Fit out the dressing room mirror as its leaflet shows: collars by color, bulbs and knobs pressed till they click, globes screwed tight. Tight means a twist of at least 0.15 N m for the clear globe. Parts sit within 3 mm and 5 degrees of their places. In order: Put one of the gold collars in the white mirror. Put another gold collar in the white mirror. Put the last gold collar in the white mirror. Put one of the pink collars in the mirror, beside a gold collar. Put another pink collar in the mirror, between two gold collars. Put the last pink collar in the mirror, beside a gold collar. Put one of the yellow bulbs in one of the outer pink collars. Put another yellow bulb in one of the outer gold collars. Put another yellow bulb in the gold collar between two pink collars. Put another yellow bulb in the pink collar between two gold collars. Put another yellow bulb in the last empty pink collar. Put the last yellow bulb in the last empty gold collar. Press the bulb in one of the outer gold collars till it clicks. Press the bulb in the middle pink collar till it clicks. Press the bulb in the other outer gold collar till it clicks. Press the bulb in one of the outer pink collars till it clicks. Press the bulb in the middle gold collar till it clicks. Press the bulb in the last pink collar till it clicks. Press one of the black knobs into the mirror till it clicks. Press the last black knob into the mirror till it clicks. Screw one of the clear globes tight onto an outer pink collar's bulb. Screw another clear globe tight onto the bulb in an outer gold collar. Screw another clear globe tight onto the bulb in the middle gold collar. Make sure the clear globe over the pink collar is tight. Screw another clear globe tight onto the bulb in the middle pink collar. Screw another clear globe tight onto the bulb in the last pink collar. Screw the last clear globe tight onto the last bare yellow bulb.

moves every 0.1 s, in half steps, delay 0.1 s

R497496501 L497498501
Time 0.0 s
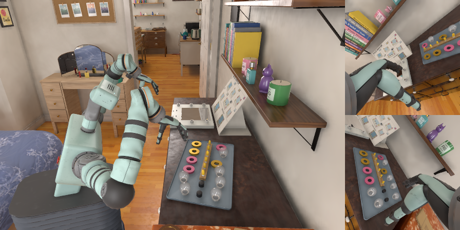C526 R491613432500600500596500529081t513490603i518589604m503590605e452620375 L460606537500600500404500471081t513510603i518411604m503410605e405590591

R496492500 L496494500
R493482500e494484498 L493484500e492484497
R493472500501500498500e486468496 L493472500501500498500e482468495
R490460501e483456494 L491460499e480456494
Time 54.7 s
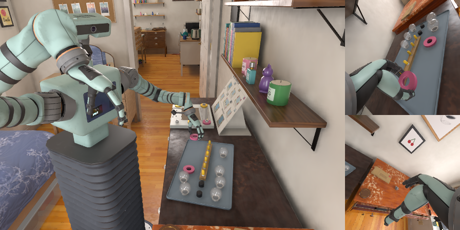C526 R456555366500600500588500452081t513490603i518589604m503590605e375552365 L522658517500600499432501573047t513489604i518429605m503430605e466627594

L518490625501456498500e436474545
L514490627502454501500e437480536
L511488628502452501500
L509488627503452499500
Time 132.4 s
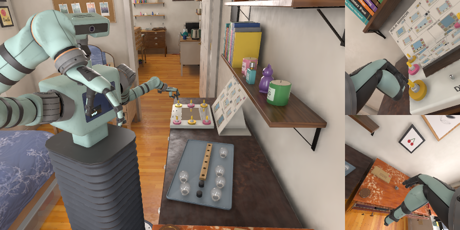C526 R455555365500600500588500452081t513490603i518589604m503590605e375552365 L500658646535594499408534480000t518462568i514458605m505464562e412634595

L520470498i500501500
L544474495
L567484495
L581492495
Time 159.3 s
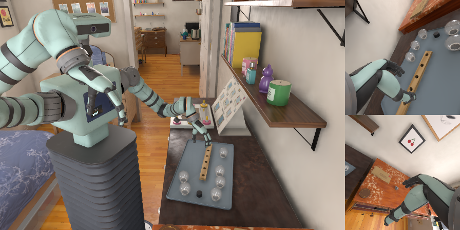C526 R456555366500600500588500452081t513490603i518589604m503590605e375552365 L525653484500600500423500564055t513495604i518427605m504427605e480641560

L486498370497526501500e528490397
L483498371497524501500
L478500370498522499500
L476508373498520499500
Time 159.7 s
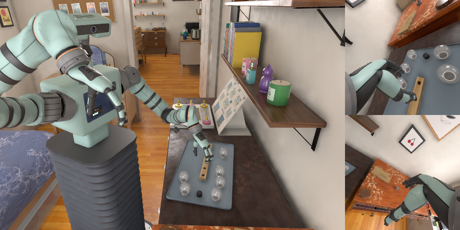C526 R456555366500600500588500452081t513490603i518589604m503590605e375552365 L523653455500600500437500577055t513495604i518427605m504427605e487639538

L479524387497518501500
L483536408497516501500
L488538445498512499500
L493534477
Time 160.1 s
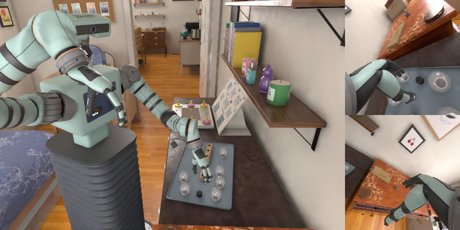C526 R456555365500600500588500452081t513490603i518589604m503590605e375552365 L519658431500600501447499585055t513495604i518427606m504427605e487634519

L496522495497504501500
L497506501497502501500
hold
hold
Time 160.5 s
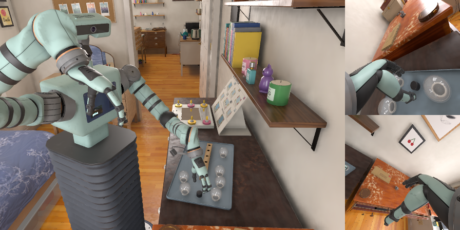C526 R456555366500600500588500452081t513490603i518589604m503590605e375552365 L518664427500600500450500587055t513495604i518427606m504427605e486635517

L499512502t500496500i500502500m500503500
L498526503t500494500i500504500m500505500
L498530503t500494500i500504500
L498530503t500495500i500504500m500505500
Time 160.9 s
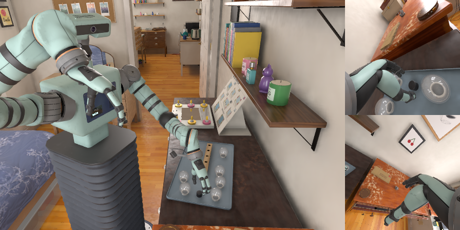C526 R456555366500600500588500452081t513490603i518589604m503590605e375552365 L518666427500600500450500587053t513493604i517428606m504428605e485635517

L498524503t500496500i500505500m500505500
L500516504t500496500i500505500m500505500
L501508503t500496500i500505500m500505500
Lt500496500i500506500m500505500
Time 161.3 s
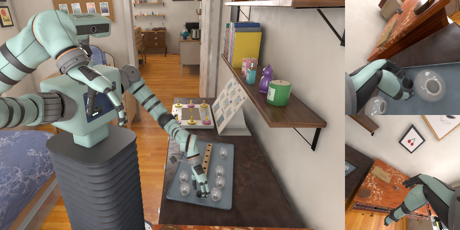C526 R456555366500600500588500452081t513490603i518589604m503590605e375552365 L518673427500600500450500587040t513487604i517434606m504435605e484637518

Lt500496500i500506500m500505500
Li500506500m500505500
Lt500497500i500506500m500505500
Lt500496500i500506500m500505500
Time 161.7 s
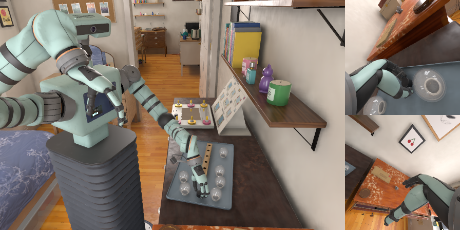C526 R456555366500600500588500452081t513490603i518589604m503590605e375552365 L518673427500600500450500587029t513482604i517441606m504441605e484637518

Lt500496500i500506500m500505500
Lt500496500i500506500m500505500
Lt500499500m500505500
Lt500501500i500501499m500505500
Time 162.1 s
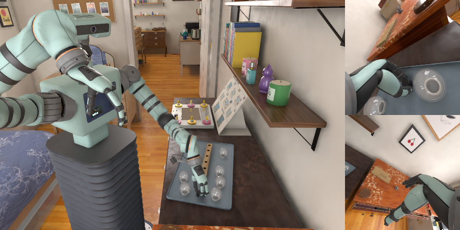C526 R456555366500600500588500452081t513490603i518589604m503590605e375552365 L518673427500600500450500587020t513479604i517447606m504447605e484637518

Lt500498500i500504499m500501500
Lt500492499i500505499m500500499
Lt501487497i500507498m500501498
Lt501490498i500506498
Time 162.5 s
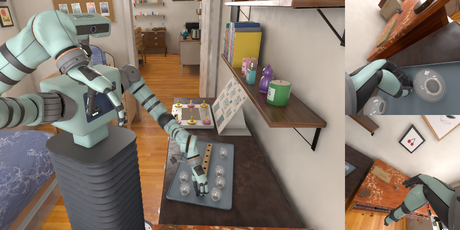C526 R456555366500600500588500452081t513490603i518589604m503590605e375552365 L518673427500600500450500587019t513480605i518449606m504449606e484637518

Lt501490498i500507498m500503499
Li499508498
L498496503
Lt501490498
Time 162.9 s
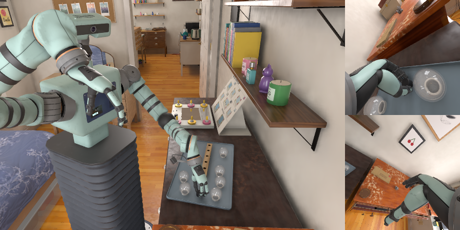C526 R456555366500600500588500452081t513490603i518589604m503590605e375552365 L518673427500600500450500587018t512479605i518449606m504448605e484637518

Lm500503499
Lt502489497
Li500508497
hold
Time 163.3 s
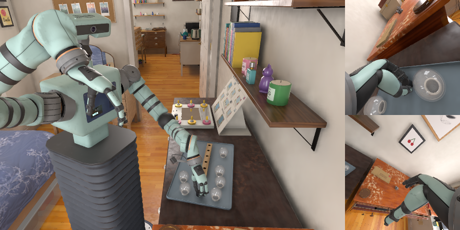C526 R456555366500600500588500452081t513490603i518589604m503590605e375552365 L518673427500600500450500587018t513479605i517449606m504449605e484637518

L498488503t501489497i500509497
L498468503t501488497m500503499
L502440511500498500500
L508416529500494500500
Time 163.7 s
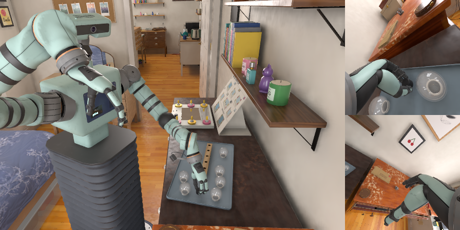C526 R456555366500600500588500452081t513490603i518589604m503590605e375552365 L518669428500600500450500587017t513479604i518449606m504449605e485637518

L516414557500488500500t502487497i499509497m500504499
L525434592500484500500
L530458616502482501500
L534480626501478503500
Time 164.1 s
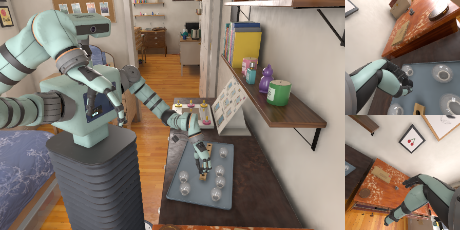C526 R456555365500600500588500452081t513490603i518589604m503590605e375552365 L522654439501600499443501582017t513479604i518449606m503449605e488636525

L533492627502476501500
L530498631502476501500
L525500632502474501500
L521498632502472501500
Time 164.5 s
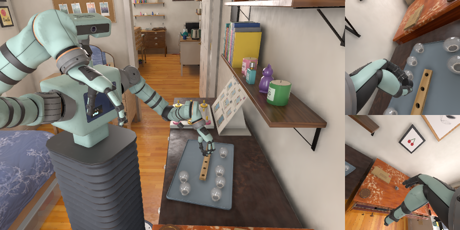C526 R456555366500600500588500452081t513490603i518589604m503590605e375552365 L530651470500600499428501570017t513479604i518449606m503449606e487639546

L518498632502472501500
L513500632502472501500e461500587
L506500632500470500500e452498583
L502498634502470501500e447492583
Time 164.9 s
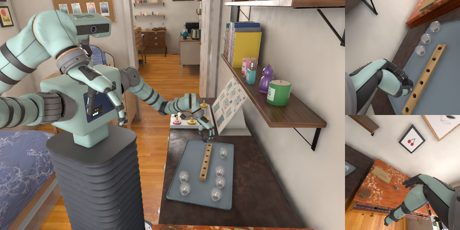C526 R456555366500600500588500452081t513490603i518589604m503590605e375552365 L533651499500600499415500553017t513479604i518449606m503449606e480639566

L498498634502470501500
L492500632502470501500
L487500632503470499500
L483498631503468499500e426488560
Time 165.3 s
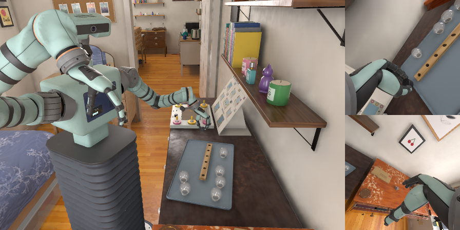C526 R456555366500600500588500452081t513490603i518589604m503590605e375552365 L533651528500600499405500533016t513478604i518449606m503449606e467637584

L477498633502468501500e420490551
L471500631502470501500e417488544
L466500628503470499500e414486538
L462498627502470501500e415486529
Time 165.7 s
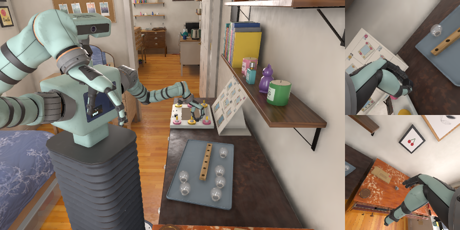C526 R456555366500600500588500452081t513490603i518589604m503590605e375552365 L529651553500600499401500513016t513478604i518449606m503449606e449634596

L457498627502472501500e415486522
L453500626502472501500e417488516
L449500624502472501500
L446498622503474499500
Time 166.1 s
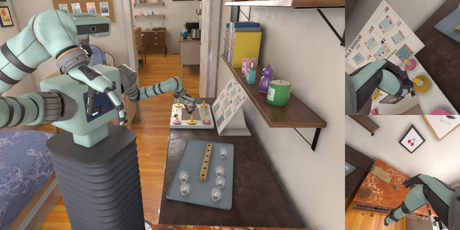C526 R456555366500600500588500452081t513490603i518589604m503590605e375552365 L519652584500600499401500489016t513478604i518449606m503449606e431631602

L440500621503476499500
L438502619502476501500e432488495
L440508613500478500500e445494489
L446518600500482500500e455500485
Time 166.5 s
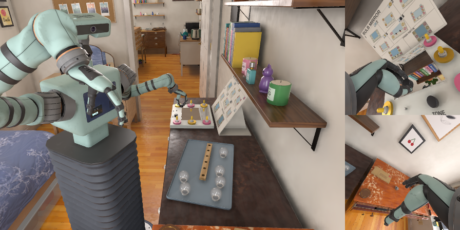C526 R456555366500600500588500452081t513490603i518589604m503590605e375552365 L506652610500600499404500472016t513478604i518449606m503449606e415628602

L459526576502486501500
L475530543502492501500
L487522520502496501500
L496508507
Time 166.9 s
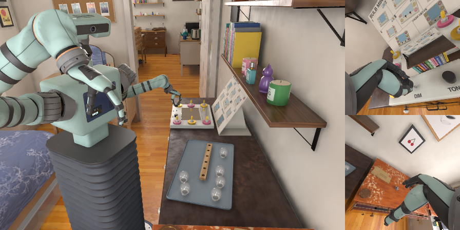C526 R456555366500600500588500452081t513490603i518589604m503590605e375552365 L499658624500600499407500464016t513478604i518449606m503449606e408628599

hold
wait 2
L500498500
L501498498
L501498498
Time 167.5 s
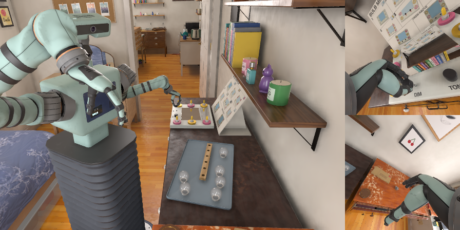C526 R456555366500600500588500452081t513490603i518589604m503590605e375552365 L499659624500600500407500463016t513478604i518449606m503449606e407629598

hold
hold
L500510500500498493500
L503522499499500490500
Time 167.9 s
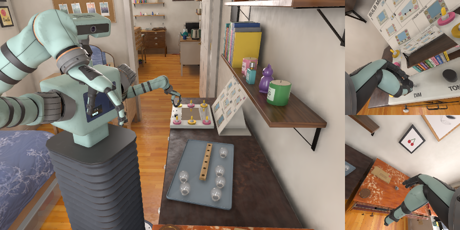C526 R456555366500600500588500452081t513490603i518589604m503590605e375552365 L499659624500600500407500463016t513478604i518449606m503449606e408629598

L501524498500500493500
L500522500500500496500
L500520500
L500516500
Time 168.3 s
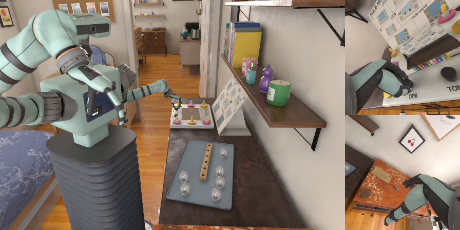C526 R456555366500600500588500452081t513490603i518589604m503590605e375552365 L500665624506600500407505463016t513478604i518449606m503449606e407633594

hold
hold
L497498501
hold
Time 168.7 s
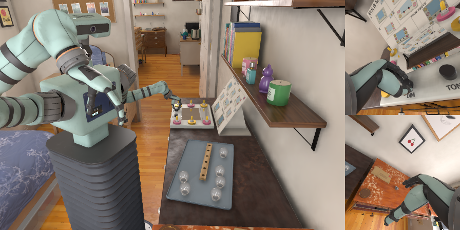C526 R456555366500600500588500452081t513490603i518589604m503590605e375552365 L500667624505600500407505463016t513478604i518449606m503449606e407634593

L500498500t502485496i498511496m501505497
Lt503476492i498517493m501508496
Lt504470488i498521491m501510495
L499502502t503470488
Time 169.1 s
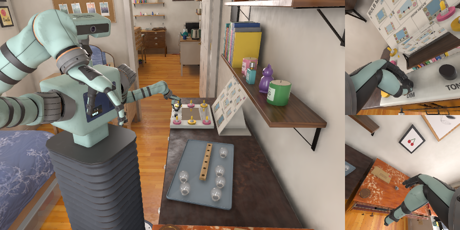C526 R456555366500600500588500452081t513490603i518589604m503590605e375552365 L500667624505600500407505463016t513478604i517450606m504450605e407634593

L499508502m500509496
L500512500
L500516500
L500518500
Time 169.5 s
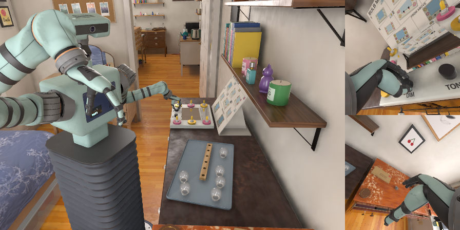C526 R456555366500600500588500452081t513490603i518589604m503590605e375552365 L499667624506600500407505463014t513477604i521451606m504450605e407635593

L501520503t504471488i495520490m500510495
L501518503
Li496518491m500510496
hold
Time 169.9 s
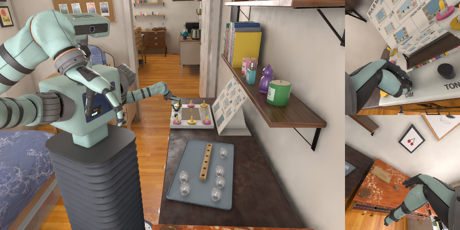C526 R455555365500600500588500452081t513490603i518589604m503590605e375552365 L499668623506600500407506463014t513477604i520451605m503449605e407635593

hold
L498510506t502478492i501516493m501507497
L497502508t501492498i502505499m501503499
L496498507t500501500i501499500m501500500
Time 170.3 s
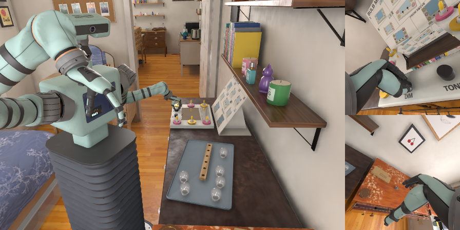C526 R456555365500600500588500452081t513490603i518589604m503590605e376552365 L500668623506600500407505463015t513477604i516451605m502449605e407635593

L497496505t499501500i500498500m500499500
L498496503500498500500t499501500i500498500m500498500
Lt499501500i500498500m499497500
L496492502500498500500t499504500i500493500m500494500
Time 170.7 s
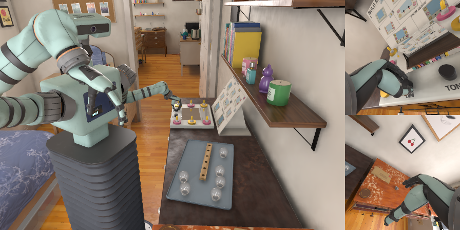C526 R456555366500600500588500452081t513490603i518589604m503590605e375552365 L500667624506600500407505462020t514480605i517448606m502447605e407635593

L499488502t498510499i500485499m500489500e503502499
L500474500t499514499i500481499m501484500
L502456494t499516500i500481500m501482500
L514444466500504500500t500517500i501483500m501481500
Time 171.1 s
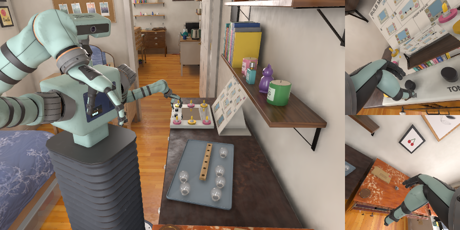C526 R456555366500600500588500452081t513490603i518589604m503590605e375552365 L500663624505600500408505462045t513490604i517432605m503434605e407634594

L529442433500506500500t500515500i501487501m501483500
L542458404499510502500t500509500
L550480387499514502500i500495500m500494500e549514505
L552492381499514502500e560524495
